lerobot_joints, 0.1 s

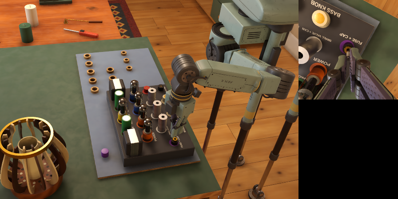R joints -99 104 72 97 73 105 153, 548 367 129, 0 0 -100, -42 91 0, 5. Torso joints 549. Base. Camera 881 1125 952, -22 -73 -65, -97 24 6
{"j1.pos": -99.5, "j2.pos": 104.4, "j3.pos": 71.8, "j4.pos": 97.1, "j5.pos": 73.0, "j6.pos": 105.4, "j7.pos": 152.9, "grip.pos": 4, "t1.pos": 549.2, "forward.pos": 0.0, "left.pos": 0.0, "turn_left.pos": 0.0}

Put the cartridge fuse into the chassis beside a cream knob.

{"j1.pos": -99.6, "j2.pos": 103.9, "j3.pos": 72.3, "j4.pos": 97.7, "j5.pos": 73.5, "j6.pos": 104.9, "j7.pos": 152.8, "grip.pos": 0, "t1.pos": 549.2, "forward.pos": -0.2, "left.pos": -0.1, "turn_left.pos": 0.0}
